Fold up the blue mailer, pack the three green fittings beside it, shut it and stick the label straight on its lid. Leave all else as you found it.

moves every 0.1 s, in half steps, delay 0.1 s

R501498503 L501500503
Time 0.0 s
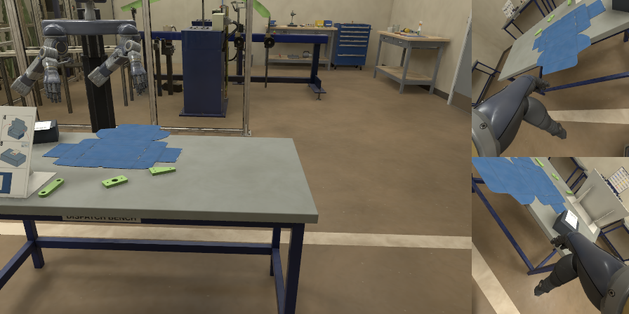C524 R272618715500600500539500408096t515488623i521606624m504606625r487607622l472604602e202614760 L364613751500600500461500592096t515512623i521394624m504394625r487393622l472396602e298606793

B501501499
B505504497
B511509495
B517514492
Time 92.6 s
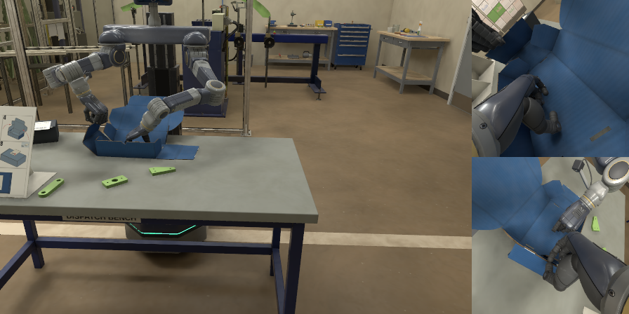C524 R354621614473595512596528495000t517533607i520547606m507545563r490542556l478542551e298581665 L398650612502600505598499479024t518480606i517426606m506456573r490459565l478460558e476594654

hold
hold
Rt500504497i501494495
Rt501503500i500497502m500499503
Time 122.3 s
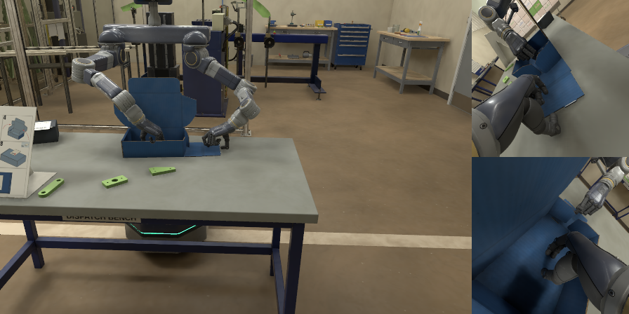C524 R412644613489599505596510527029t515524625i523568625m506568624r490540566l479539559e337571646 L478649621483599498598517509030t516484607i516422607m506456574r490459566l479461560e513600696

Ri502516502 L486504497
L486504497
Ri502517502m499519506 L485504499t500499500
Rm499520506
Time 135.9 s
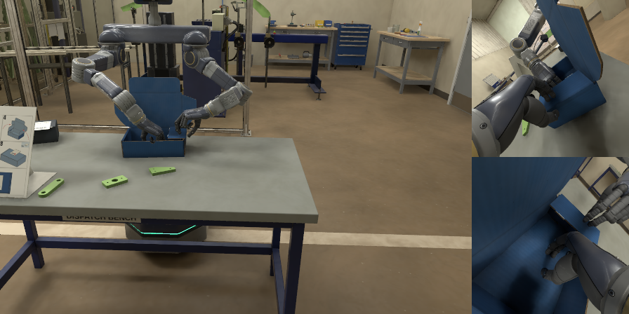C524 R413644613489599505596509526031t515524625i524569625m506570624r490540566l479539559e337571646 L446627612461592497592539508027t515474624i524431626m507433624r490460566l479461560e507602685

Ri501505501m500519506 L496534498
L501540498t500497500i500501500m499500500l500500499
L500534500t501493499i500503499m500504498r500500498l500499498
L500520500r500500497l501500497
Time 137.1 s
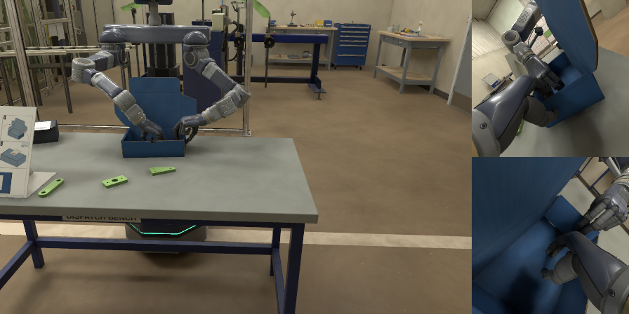C524 R412644613489599504596509526031t515524625i524569625m506570624r490540566l479539559e336571646 L445635612461592497592539508022t515471624i523434625m506434625r490460559l479460554e505605686

Lt501487496m500505498
L500508500t501485496i499508498m500507498
Ri501507501 Lt501486496i499507498
L498504499t502486496i499507498
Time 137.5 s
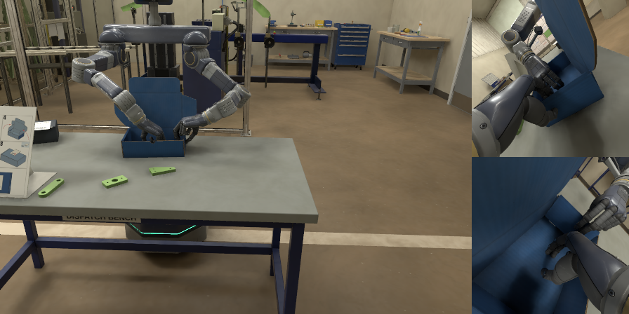C524 R413644613489599504596509526030t515524625i524569625m506569624r490540566l479539559e336571646 L445635612461592497592539508017t515468623i524437624m506437624r490458559l479460554e505605686

L498504499t502486496m500505498
L500504500t502485496i499508498m500506498r499500499
Lt502484495l500499499
L500504500t502482494i498511497m499509497
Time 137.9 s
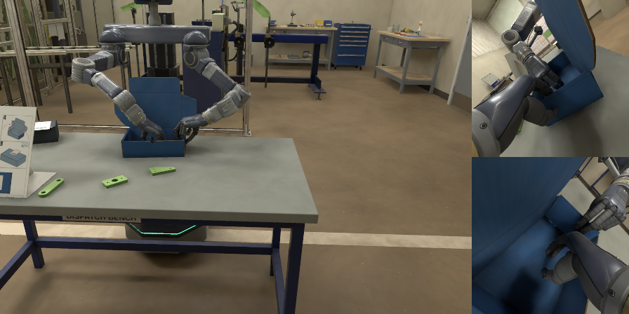C524 R412644613489599504596509526031t515524625i524569625m506570624r490540566l479539559e336571646 L446635612461592497592539508015t515467623i524437624m506437624r490458559l479460554e505605686

L502504501t502481493i498512496
Lt502480493i498513496m500510496r500499499
Lt503479493i499514496m500511496
Rm500517506
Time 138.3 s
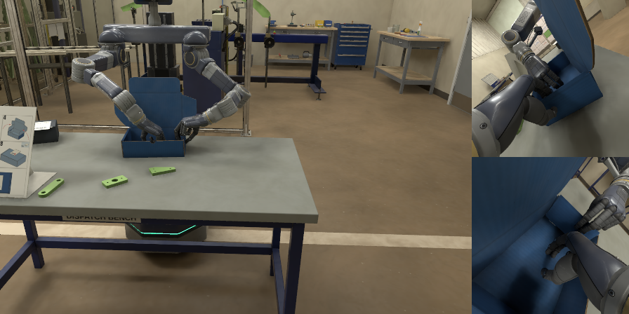C524 R412644613489599504596509526031t515524625i524570625m506570624r490540566l479539559e336571646 L446635612461592497592539508014t515466623i523437625m506437625r490458558l478459553e505605686

Lt503478491i498515495m499512495r500500499l500500499
Lt503477490i497515494m499513494
Ri501507502 Lt503478491i498514495m499512495r500500499l500500499
L500510500t502483494i499511496m500510496r500499499
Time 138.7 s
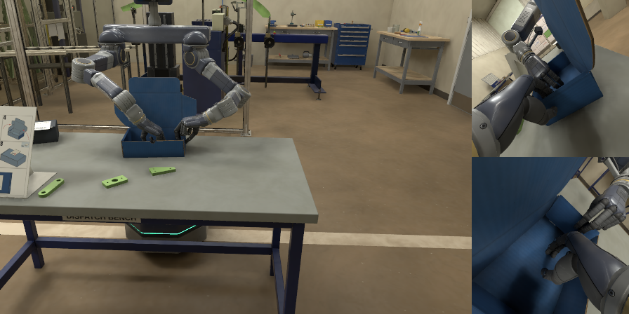C524 R412644613489599504596509526031t515524625i524570625m506570624r490540566l479539559e336571646 L446635612461592497592539508013t515465623i523437625m506437625r490458557l478459552e505605686

L501518498t502486496i499509497m500508497
L501526498t502488496m500507497
L500532500t501490497i498509497r500500499l501499499
Ri502507500m500516505 L500538500i499507498m500507497
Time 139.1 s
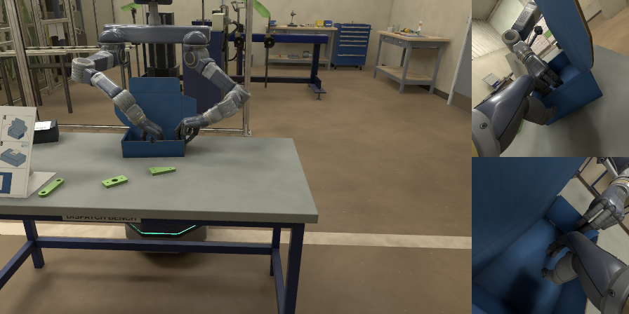C524 R412644613489599504596509526031t515524625i524570626m506570625r490540566l479539559e336571646 L446636612461592496591540508013t515464623i524437625m506436625r490457556l478459552e505606686

L498542499t501493498m500506498
L496542498504500493500
L496544498505500487500t501495499
Ri500505501m501516506 L496544498507500483500i499506498e503494495
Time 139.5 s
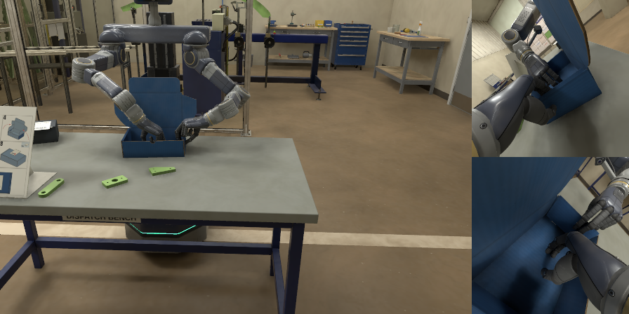C524 R412644613489599504596509526032t515524625i525572625m506570625r490540566l479539559e337571646 L447637612461592495592539508010t515462621i524437625m506436624r490457556l478458551e505606687

Ri500504501 L496546500507500483500t501496500e502492492
L494546499508500484500i499504499m500504499
L496544500509500482500
Ri500503501 L496540498509500482500m500501500
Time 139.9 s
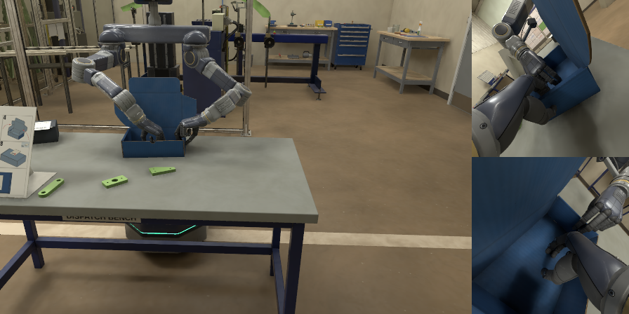C524 R412644613489599504596509526032t515524625i524572626m506570625r490540566l479539559e337571646 L446638612471595494595530508007t515463622i523441624m506441623r490456556l478458551e506604686

L496538500510500485500
Rm502517505 L496538500510500485500
L496538500511502483500
Ri499503500 L496538500511502483500t501493498i500503499m500503499
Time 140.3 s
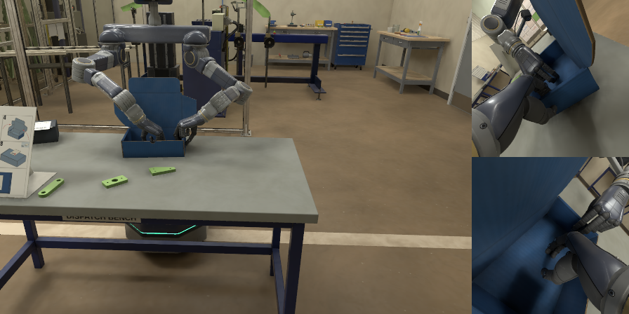C524 R413644613489599504596509526031t515524625i524571626m506569625r490540566l479539559e337571646 L446638612481598494598520509007t516462622i523441624m506441624r490457555l478458550e507601684

L496538500511500483500
Ri499502500 L497538501509500487500
Li500502500
Ri500501500m502518505
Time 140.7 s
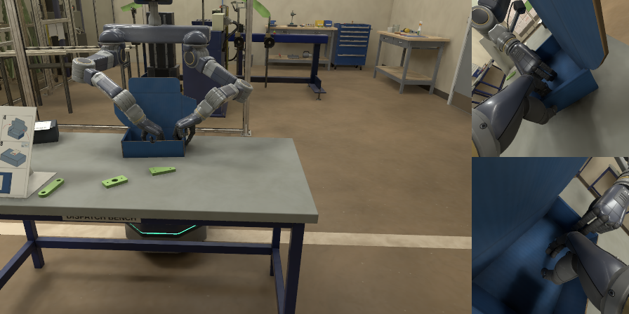C524 R413644613489599504596509526032t515524625i524572625m506569625r490540566l479539559e337571646 L446638612490599495599510509006t516463622i523442624m506442623r490457554l478458550e507598682

L500536500
hold
R492526502i499500501 L500528500
R492518502 L499520502
R494510503i499499500 L499510502
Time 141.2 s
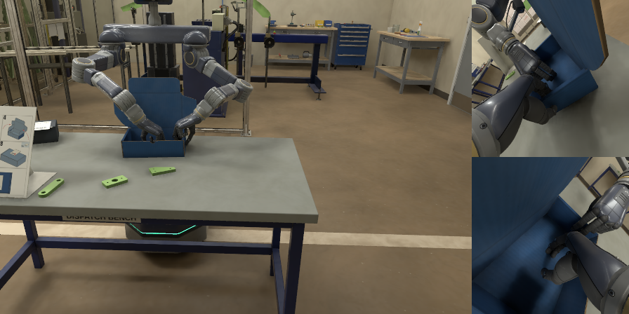C524 R412644613489599504596510526032t515524625i524572626m506570625r490540566l479539559e337571646 L446638612491599496599510509006t516463622i523442624m506442623r490457554l478458550e507598682

R494502506 L497502501
R483486507502500505500i500498500 L485500499505502498500e495488484
R464470508503502504500i501499500 L470500497504504500500e488490476
R452458506501506503500m500505501 L458500498503506499500t500492498i499503499e483494473
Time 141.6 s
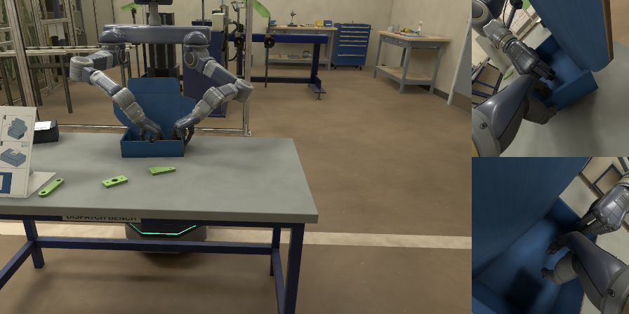C524 R410642613486599505596512526039t515524625i523571626m508584630r490540566l479539559e335569646 L444638611492600499599509508006t516463623i523442624m506442624r490457555l478458551e507597680

R450452505500506500500m499488497 L456500497500506500500m500503499e482496475
R450452505500506500500m498485496 L456500497500506500500
R450456505500506500500m499488497 L459500496500506500500i500504499
R451458503500506500500m499494498e460470515 L457502495500506500500
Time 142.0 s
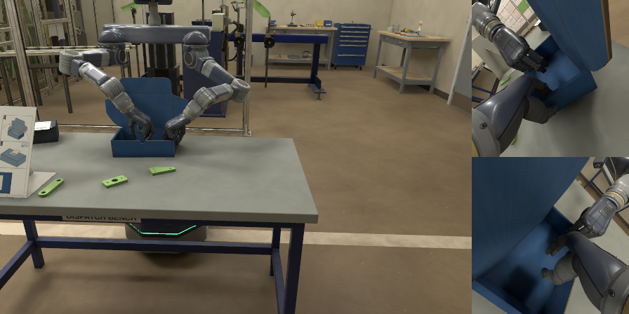C524 R399632613486599505597512522033t515524625i524570626m507574627r490540566l479539559e324562649 L435638610492600500600508503006t516462623i523442624m506442624r490457555l478458551e504596675

R449460502502506501500 L454502496500506500500t500492498
R448462504502506501500m500499499 L453500495500506500500m499504499
R448462504500506500500 L454500496500506500500t500491497i499504499
R464474504500504500500 L469502499
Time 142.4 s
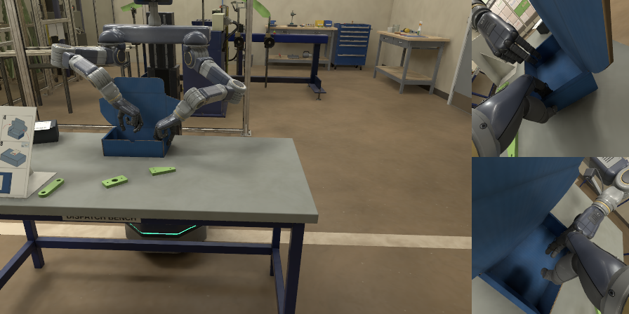C524 R388623614487599506598512517031t515524625i524570626m506570625r490540566l479539559e315556653 L426638609492600501600508499006t515462623i524442625m506442624r490457555l478458551e499595669

L488502501499502502500t501491497i499505499
hold
L502502501
hold
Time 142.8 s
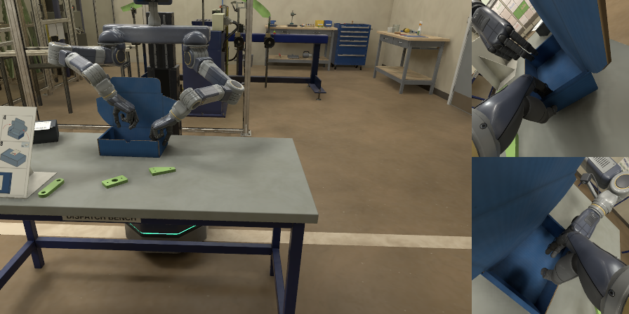C524 R385620614487599506598512516031t515524625i524570626m506570625r490540566l479539559e311555655 L423638609491600500600509497006t515462623i523442625m506442624r490457555l478458551e497596667

R499500502
R479498500501502498500 Lt500494498i500503499m500503499
R430492495504504493500e458506523 Lt500499500i500501500m500501500
R390490489507506488500e439510538 Lt500501500i500499500m500499500
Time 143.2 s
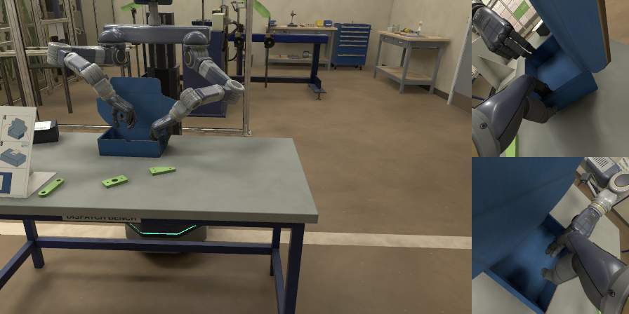C524 R382620613488599507598511515031t515524625i524570626m506570625r490540566l479539559e310555655 L423638609491600500600509497006t515462623i523442625m506442624r490457555l478458551e497596667

R373488487506506485500e435516545 L499500502t500503500i500497500m500497500
R374486490505506487500e443522544 Lt500504500i500496500m500496500
R377486493503510490500e450514544 Lt500507500i500493500m500494500r500501502l500501501
R379484506499518493500e445502557 Lt500515501i500486500m500486501r500503503l501503503
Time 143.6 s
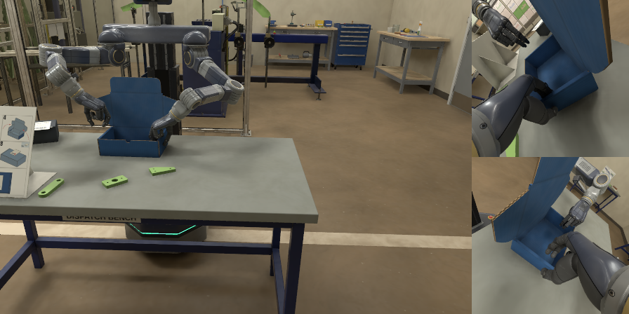C524 R355617611498599511599500510031t515524625i524570626m506570625r490540566l479539559e296558665 L423638609491600500600509497013t515466623i523438625m506438625r490457555l478458551e497595667

R384476522491530495500e432492582 Lt500522501i500479500m500479501r500501505l501502505
R397472540486538501500e427482608 L501490503t500527501i500475500m500476501r500501505l500501503
R423470563485542503500e434466628 L497470501501502498500t500520500i500482500m500482500r500500509l500499504
R458470584489540503500e450462632 L496442498i500490500r500501505l500501504e502466483
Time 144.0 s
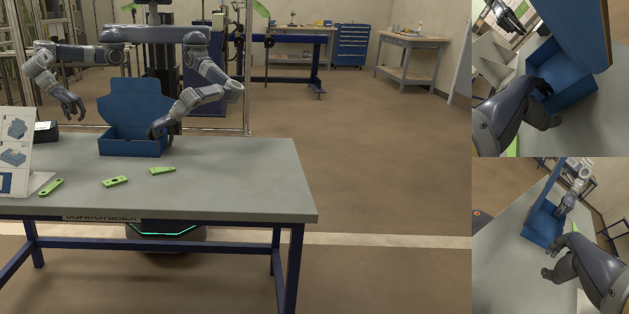C524 R332612616502600504599498487031t515524625i524570626m506570625r490540566l479539559e281556683 L423636609491600500600509497064t515492625i524413626m506413626r490459561l478460555e497595667

R493470603495532502500e468462628 L499418497500500500500e505456482
R516472615498528499500e482464624 L505418491500490500500r500500501e507458486
R525474620500526500500e491484624 L510450476502468501500t500501500l501500501e511474497
R527474621502524501500e499504626 L516482461504450502500
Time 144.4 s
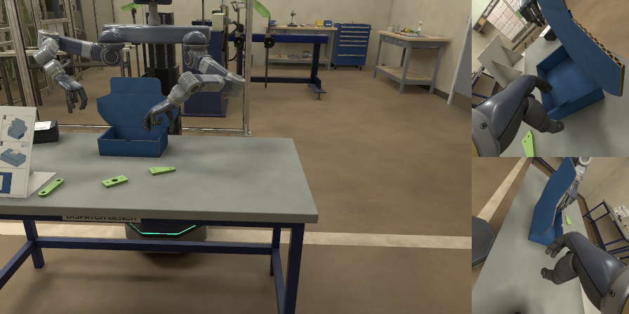C524 R330606638502600499593498463031t515524625i524570626m506570625r490540566l479539559e273547713 L423620606492600500600508503077t515499624i524407626m506407626r490460566l478461559e498587664

R527474621501524498500e511510633 L519498451504442500500
R523478603501522498500e520514612 L520500449504440500500
R513488557e513512557 L518500449503438499500
Re502506510 L518502449503438499500
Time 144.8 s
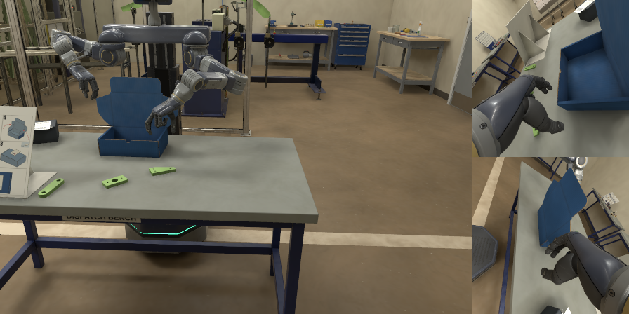C524 R335601661501600498585498447031t515524625i524570626m506570625r490540566l479539559e276549741 L427620596491600500589507545078t515500624i524407626m506407626r490460566l479461559e501584666

L519508447503438499500
L519514447503438499500
L517520450502438501500
L518524453502438501500
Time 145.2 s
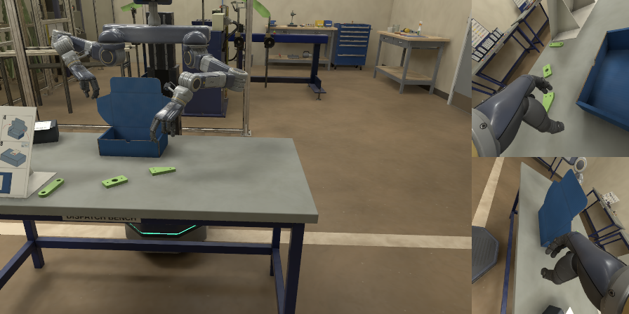C524 R335601661502600499585498448031t515524625i524570626m506570625r490540566l479539559e276549742 L431622584492600500559505580078t515500624i524407626m506407626r490460566l479461559e501581665

L517526450504438500500e475488475
L518528449504438500500e467486469
L518528449503438499500
L517528450503438499500
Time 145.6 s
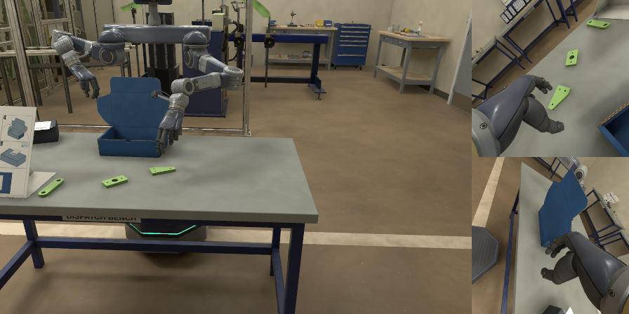C524 R335601661502600499585498448031t515524625i524570626m506570625r490540566l479539559e276549742 L435628573492600499517502599078t515500624i524407626m506407626r490460566l479461559e496579660

L517528450504438497500
L515524458504448497500
L509512480501472498500
L504504497500492500500
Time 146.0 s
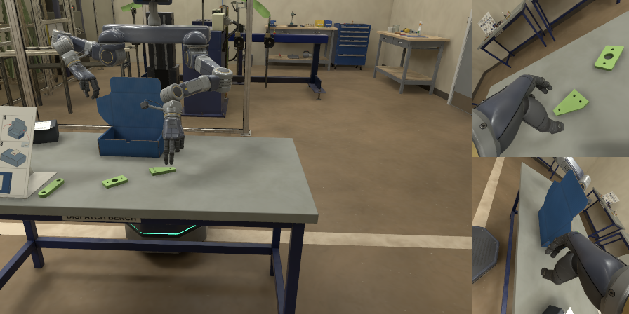C524 R335601661502600499585498448031t515524625i524570626m506570625r490540566l479539559e276549742 L438633563493600499477500597078t515500624i524407626m506407626r490460566l479461559e485579653

hold
hold
hold
hold
L500498504
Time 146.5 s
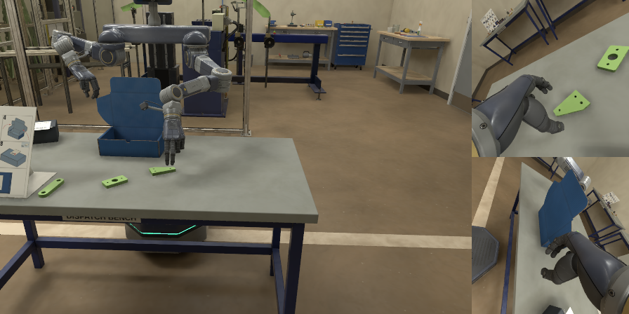C524 R335601661502600499585498448031t515524625i524570626m506570625r490540566l479539559e276549742 L438634563493600499476500597078t515500624i524407626m506407626r490460566l479461559e484579652

hold
hold
hold
L472526497t500495500i500504500m500505500e474504489
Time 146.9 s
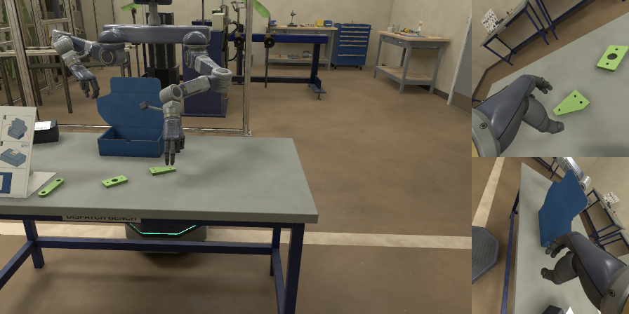C524 R335601661502600499585498448031t515524625i524570626m506570625r490540566l479539559e276549742 L438633563493600499476500597078t515500624i524407626m506407626r490460566l479461559e484579652

L447552492500502500500
L458554494t500495500i500504500m500505500
L485542499t500495500i500504500m500505500
L499522502t500495500i500504500m500505500
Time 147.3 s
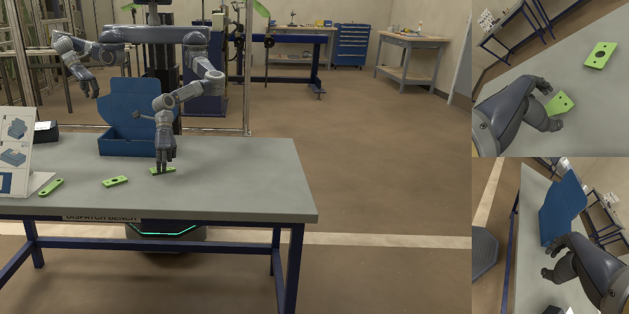C524 R335601661502600499585498448031t515524625i524570626m506570625r490540566l479539559e276549742 L431643561493600499477499597068t515494624i524411626m506413626r490460566l479461559e477582650

L503506504t500496500i500504500m500505500
Lt500496500i500504500m500505500
Lt500496500i500504500m500505500
Lt500496500i500504500m501505500
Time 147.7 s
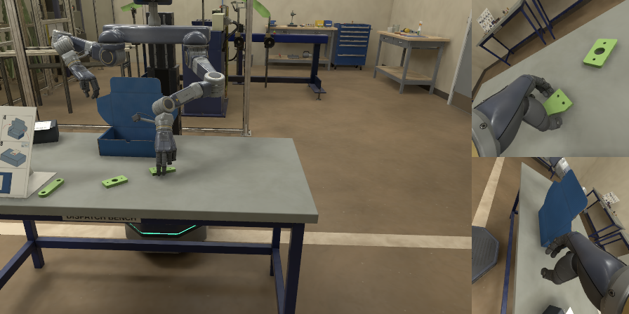C524 R335601662502600499585498448031t515524625i524570626m506570625r490540566l479539559e276549742 L430645562493600499477500597057t515489624i523416626m506419626r490460566l479461559e477583650

Lt500496500i500505500m501505500
Lt500496500i500505500m500506500
Lt500496500i500505500m500506500
Lt500496500i500506500m500506500
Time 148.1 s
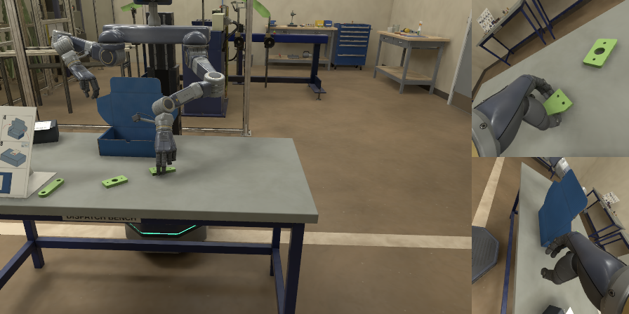C524 R335601661502600499585498448031t515524625i524570626m506570625r490540566l479539559e276550742 L430645561493600499477500597045t515484624i523422626m506426626r490460566l479461559e477583650

Lt500496500i500506500m500506500
Lt499500500i500506500m500506500
Lt500495499i500502499m500502499r500500499
Lt501486498i500505499m500504498r500500497l500500498
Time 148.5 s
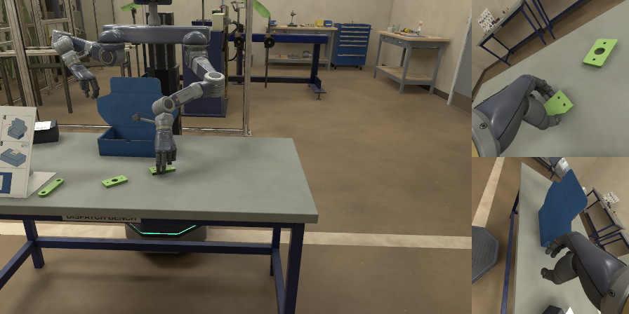C524 R335601661502600499585498448031t515524625i524570626m506570625r490540566l479539559e276550742 L430645561493600499477500597040t515484625i524427626m507431626r490460566l479461559e477583650

Lt502478495i499507498m499507496
Lt502479495i499509498m499509496r500500497l501500497
Lt502479496i499511498m499511497r500500497
Li499512498m500511497r500500497l501500498
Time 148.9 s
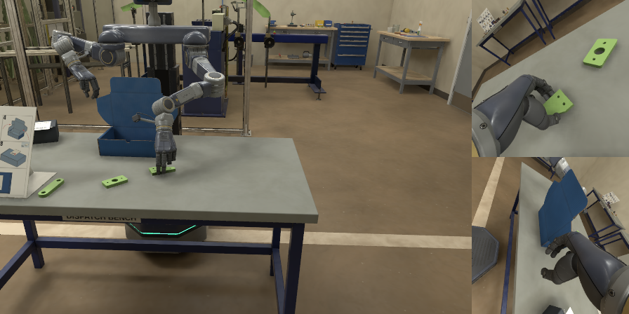C524 R335601661502600499585498448031t515524625i524570626m506570625r490540566l479539559e276550742 L430645561493600499477500597037t515480624i524426625m506431625r490460563l479461557e477583650

Lr500500497l500500498
Lr500500497l500500498
hold
Lr500499497l500499498
L504498502
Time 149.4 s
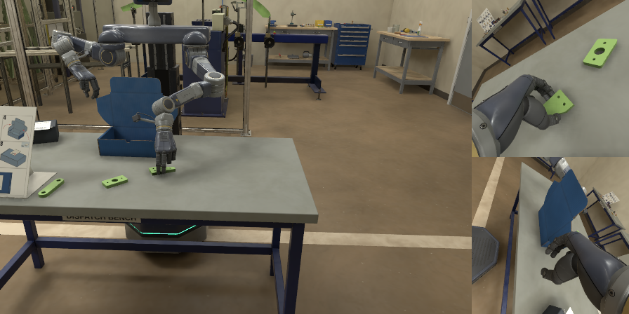C524 R335601661502600499585498448031t515524625i524570626m506570625r490540566l479539559e276550742 L430645561493600499477500597037t515481624i524427626m506431625r491460559l479461554e477583650

hold
Lr499499499l500499499
hold
hold
L501470503r500499499l500499499
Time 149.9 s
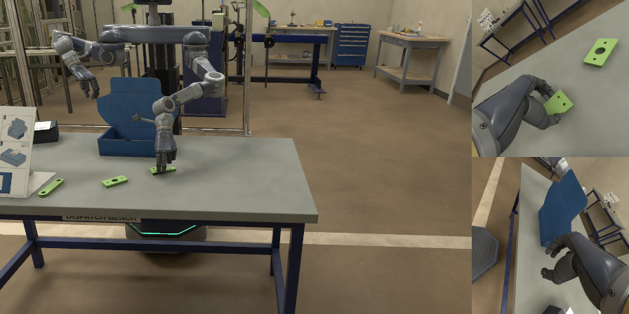C524 R335601661502600499585498448031t515524625i524570626m506570625r490540566l479539559e276550742 L431645561493600499477500597037t515481624i524427626m506431625r490459557l479459552e477583650

L501438503
L501406503e512452495
L502390505500504500500e515444497
L510404515500516500500e530458507
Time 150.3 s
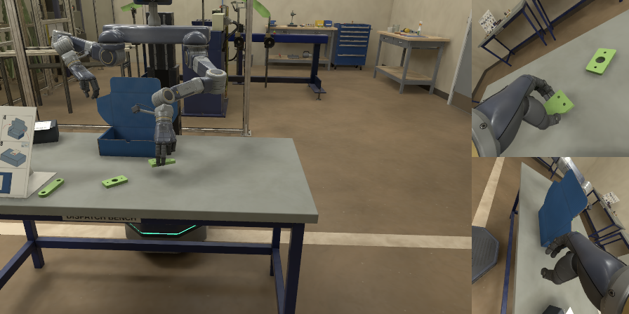C524 R335601661502600499585498448031t515524625i524570626m506570625r490540566l479539559e276549742 L431633561493600498477500597037t515481624i524427626m506431625r490458556l478458551e479578650

L518432525502532501500e543476516
L526464536501546503500
L531484544501558503500
L536496548503562504500
